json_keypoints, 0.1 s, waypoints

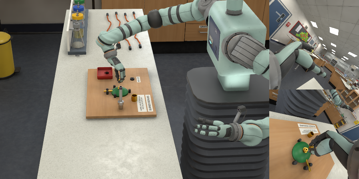R 469 -189 91, -1 -1 -100, -53 85 0, 5, tips 13 30 104, 21 48 105, 6 48 105. L 234 485 291, 92 -36 11, -32 -90 -30, 81, tips 13 10 103, 18 -89 104, 3 -89 105. Base. Camera 555 1698 1145, -7 -86 -51, -100 8 1
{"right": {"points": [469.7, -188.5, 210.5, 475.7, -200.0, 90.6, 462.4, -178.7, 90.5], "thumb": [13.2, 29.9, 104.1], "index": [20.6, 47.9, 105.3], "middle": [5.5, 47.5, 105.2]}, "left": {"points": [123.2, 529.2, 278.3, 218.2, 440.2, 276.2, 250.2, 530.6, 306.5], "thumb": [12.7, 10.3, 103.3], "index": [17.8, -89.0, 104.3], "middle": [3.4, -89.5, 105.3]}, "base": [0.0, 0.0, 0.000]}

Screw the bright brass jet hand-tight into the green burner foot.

{"right": {"points": [469.7, -186.0, 209.0, 474.9, -195.1, 89.1, 464.3, -178.2, 89.0], "thumb": [14.0, 40.3, 100.7], "index": [19.3, 42.3, 103.4], "middle": [5.1, 43.3, 102.9]}, "left": {"points": [122.2, 528.7, 278.7, 217.1, 439.7, 276.5, 249.2, 530.0, 307.2]}, "base": [0.0, -0.1, 0.000]}
